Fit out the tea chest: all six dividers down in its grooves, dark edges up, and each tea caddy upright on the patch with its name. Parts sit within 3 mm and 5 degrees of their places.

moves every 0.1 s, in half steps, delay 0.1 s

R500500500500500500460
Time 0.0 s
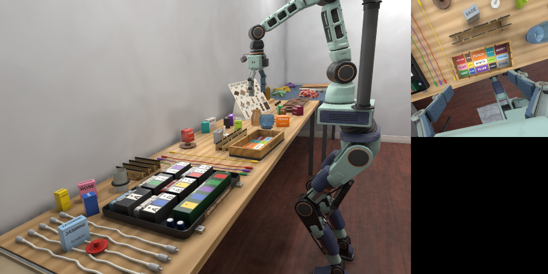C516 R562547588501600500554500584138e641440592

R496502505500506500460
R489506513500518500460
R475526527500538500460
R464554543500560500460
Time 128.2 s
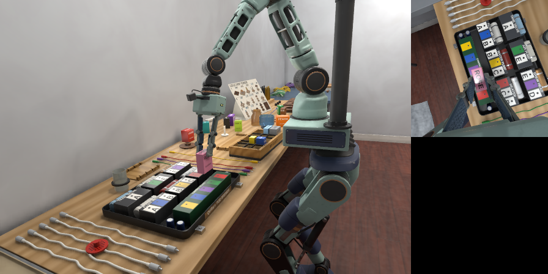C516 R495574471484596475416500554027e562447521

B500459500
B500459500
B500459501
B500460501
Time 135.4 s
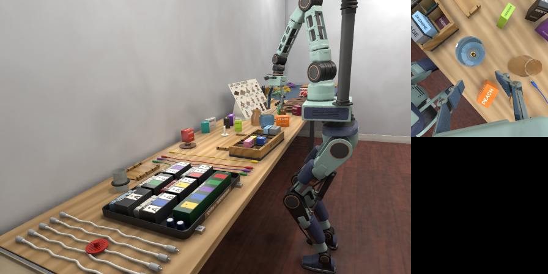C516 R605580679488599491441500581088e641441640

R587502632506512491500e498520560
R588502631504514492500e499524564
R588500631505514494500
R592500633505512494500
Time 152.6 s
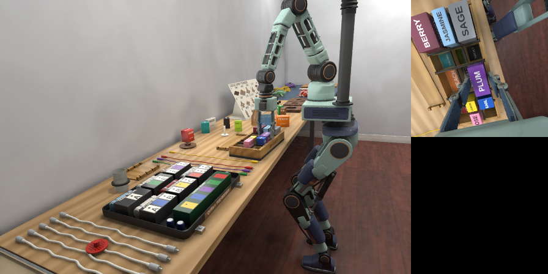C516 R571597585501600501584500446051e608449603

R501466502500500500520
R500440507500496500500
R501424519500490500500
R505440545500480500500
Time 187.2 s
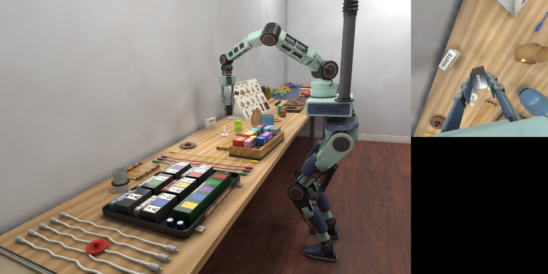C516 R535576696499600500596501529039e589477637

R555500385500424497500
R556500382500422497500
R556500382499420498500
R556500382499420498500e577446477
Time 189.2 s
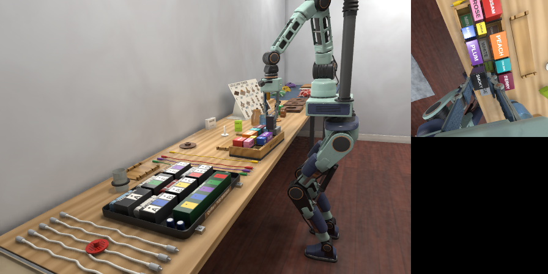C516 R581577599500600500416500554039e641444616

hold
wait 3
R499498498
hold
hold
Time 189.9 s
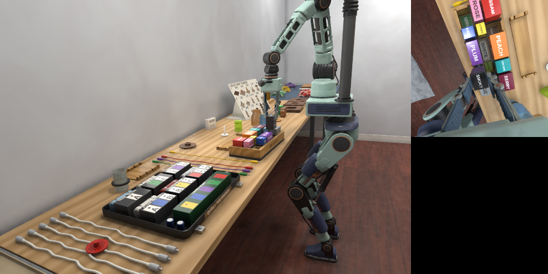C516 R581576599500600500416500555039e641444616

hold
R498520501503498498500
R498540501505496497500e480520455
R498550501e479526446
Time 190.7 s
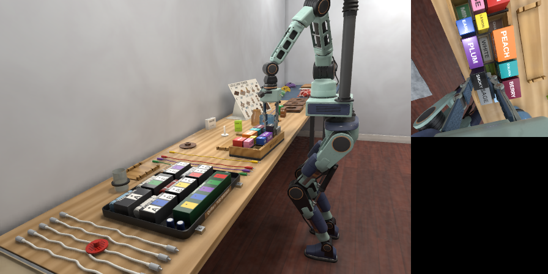C516 R581590600502600502415501553039e635451604

R499536498e485524469
R500528500e490518475
R501516502500500500511e496512483
R500508500
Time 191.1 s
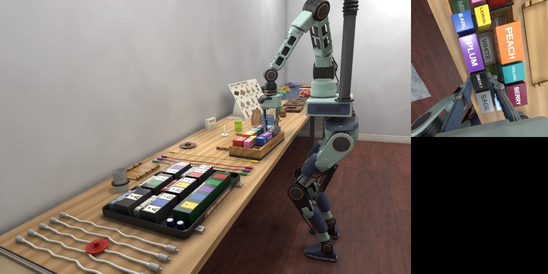C516 R581596600501600501416500554039e632455597

hold
hold
R502496499
R500482500e516494498
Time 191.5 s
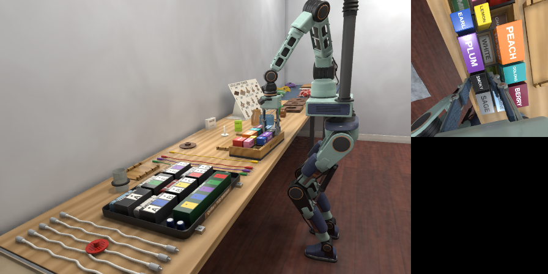C516 R581597600502600502415500553050e632456596

R501466502e531490495
R498450504500502500500e543486494
R493442510500506500540e540484504
R478458531500514500540
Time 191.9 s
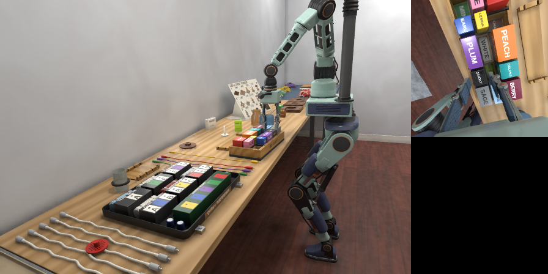C516 R581589600501600502416500554050e638454595

R461484555500524500540
R444500579500534500540
R432502595500542500500
R426500604500544500500
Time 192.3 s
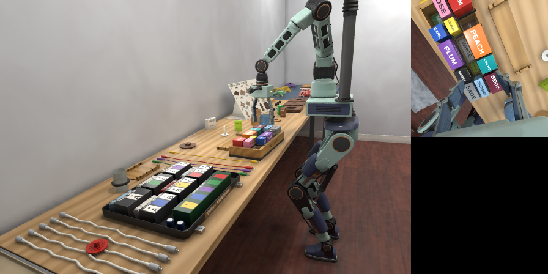C516 R571585613502600501429501570094e634455597

R423500606501546502500
R426500604501546502500
R426500604501546502500
R425500605501546502500e421542534
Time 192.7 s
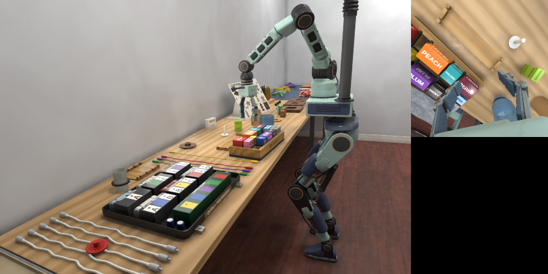C516 R555585636502600500457501590100e617462600

R425500605501546502500
R426500604501546502500
R427500601500546503500
R425500605500546503500
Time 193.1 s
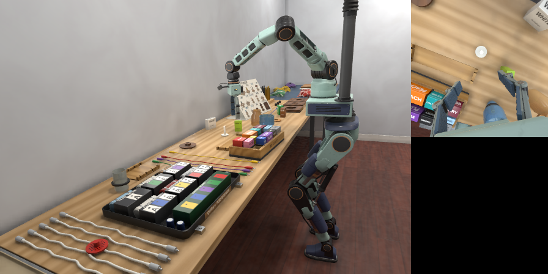C516 R539585659502600500492500600100e600473608

R426498604501544502500
R425498602502546503500
R425500602501546504500
R427500601500546503500
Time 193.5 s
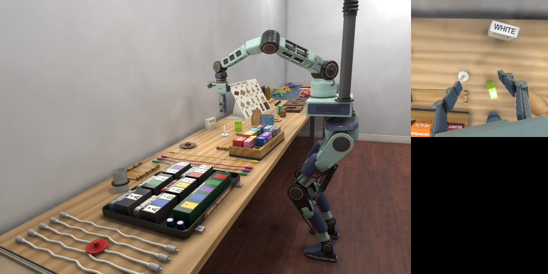C516 R523585682502600500526500596100e585487623

R425500602501546502500
R431502593502540503500
R439502580501534504500
R456508558501526504500
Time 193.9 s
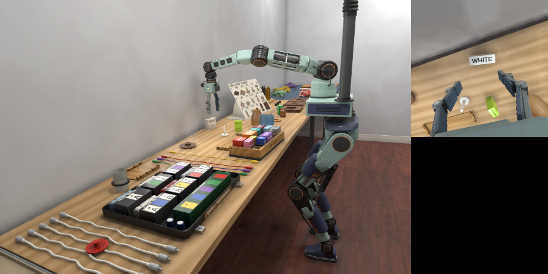C516 R508586703502600500556499583100e577503647

R469518539501518504500
R481514518
R492506506500502503500
hold
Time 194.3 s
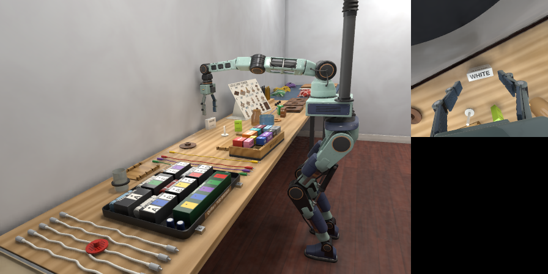C516 R503588710501600500565499576100e577515664

hold
R501514502501500502500
R504528502
R503534500
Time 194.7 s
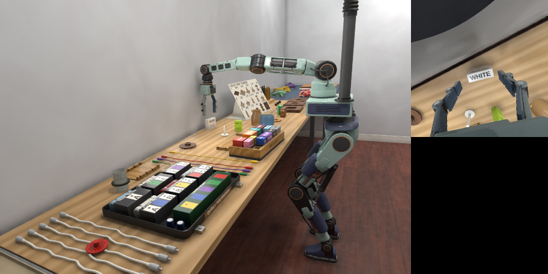C516 R503590710500600500565500576100e577514663

R501532502
R501526502
R500518500500502500474
hold
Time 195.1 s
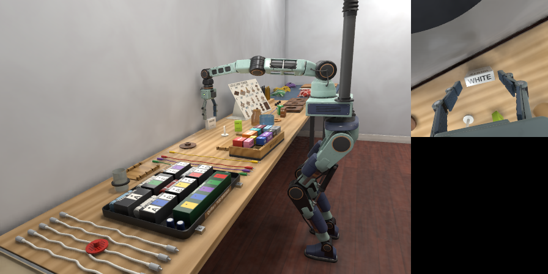C516 R503597711500600500565500576100e576517662

hold
hold
hold
hold
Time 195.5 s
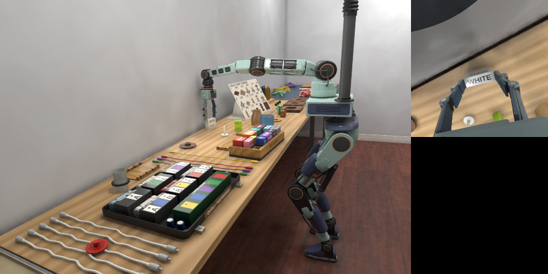C516 R503597710500600500566500575082e576517662

R500498500
R500482500
R500460500500500500504
R500428500
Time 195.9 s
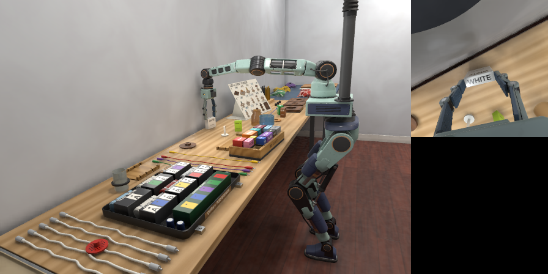C516 R503595710500600500566500575081e576517662

R503406498
R512408482500498500500
R522428458
R534458427502498499500e510422393
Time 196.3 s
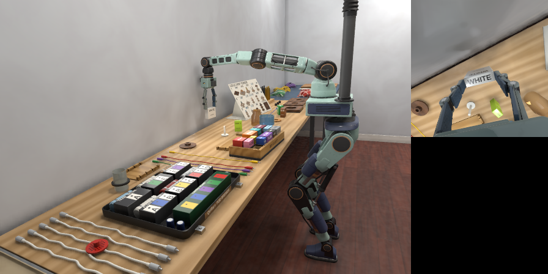C516 R505576708499600500565501576081e578507660

R548484405502498499500e519422371
R558498388500496497500e529432369
R558502385500496497500e539444379
R558500385500496497500
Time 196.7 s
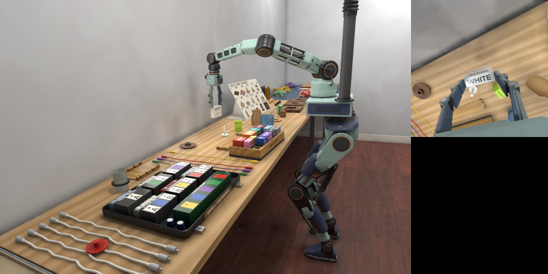C516 R515573687499600500563501577082e581491634

R560500381500496497500
R560500384499496498500
R559500382499496498500
R557500386499496498500
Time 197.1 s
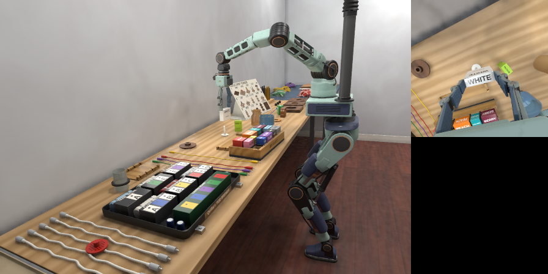C516 R526573664499600500561500579082e593480610

R557500383499496498500
R559500382499496498500
R560500381500496497500
R560500384500496497500
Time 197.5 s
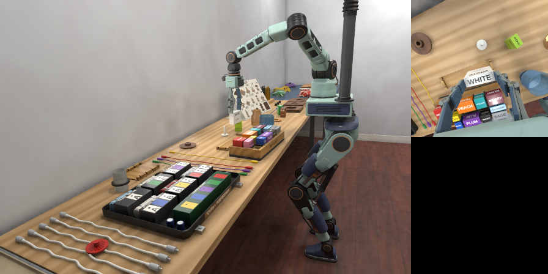C516 R541573635499600500559500581082e609473594

R559500382499496498500
R558500385499496498500
R557500386499496498500
R554500390
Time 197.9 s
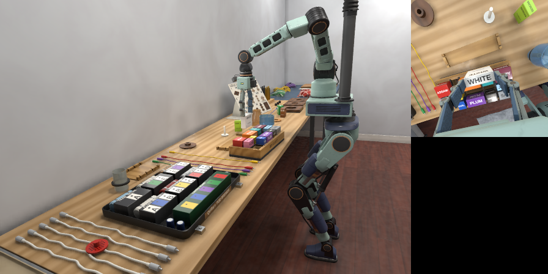C516 R552573613499600501556500583082e627469582

R549500404499496498500
R536504433
R522508458
R509506481
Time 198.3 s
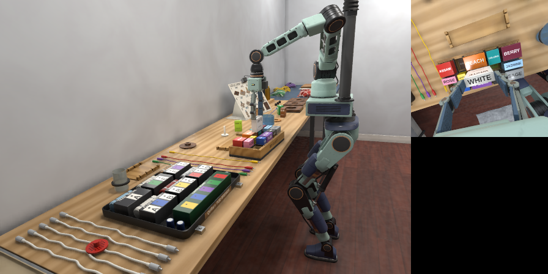C516 R562574592500600501554499584082e641469576

R503502493
R500500500498500501500
hold
hold
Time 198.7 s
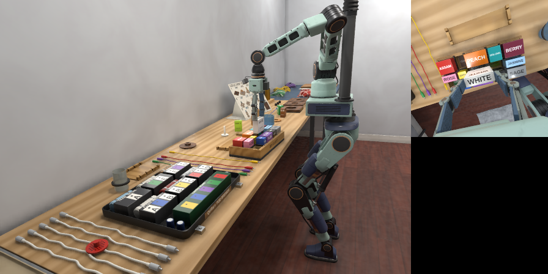C516 R563574590500600500554500584082e643469575

R497514500
R497532500
R497544500502502499500
R500548500
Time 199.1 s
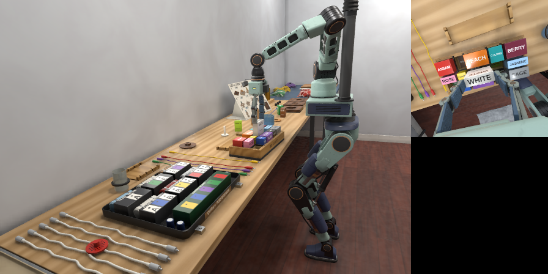C516 R563579590500600500555500584082e641471575

R500544500
R500538500
R500536500
R500534500
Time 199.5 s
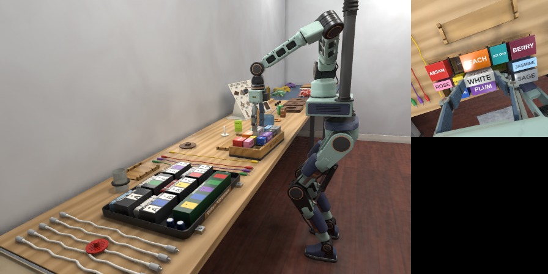C516 R563588590500600501555499583082e638475572

R500526500
R500514500498500501511
R500506500
hold
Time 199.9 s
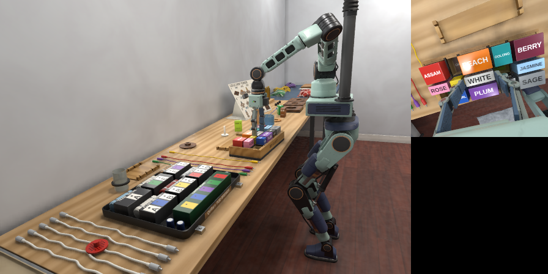C516 R563593590500600500555500583087e636478571

hold
R500496500
R501482502
R499470506500498500460
